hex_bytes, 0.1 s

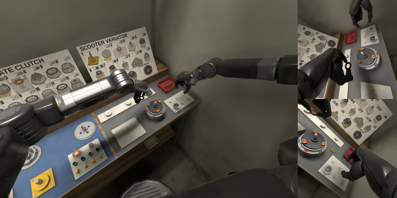R 178 534 514, 0 100 0, -71 0 70, 23, tips 15 21 124, 15 73 125, 6 44 74, -10 40 66, -21 39 60. L -39 521 439, 0 100 0, -45 0 -90, 12, tips 17 -28 107, 18 -65 108, 6 -45 64, -10 -41 58, -22 -41 52. Base. Head -15 50. Camera 666, 0 77 64, 100 0 0

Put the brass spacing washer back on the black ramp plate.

800800800800800800C438008008008008008008008008008008008008008008008D47AB7FB7FC802729FFF80280980D80180D7F8800800800800800800800800800800800800800800
